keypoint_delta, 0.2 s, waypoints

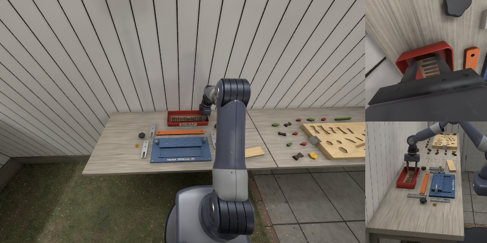R 149 643 613, -7 100 1, 4 1 -100, 49. Base. Camera 673, 0 75 66, 100 0 0

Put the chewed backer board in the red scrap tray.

R501502500499500511500500489 B500500500
